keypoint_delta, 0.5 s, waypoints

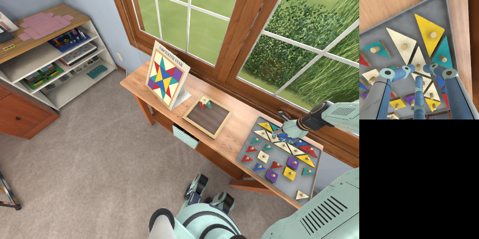R 548 637 211, 0 100 -1, 100 0 2, 21, tips 0 -19 147, 16 9 146, -16 9 147. Base. Camera 689, 0 90 44, 100 0 0

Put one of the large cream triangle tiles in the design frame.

R499519498508500500490500500t500505500i496498500m505497500
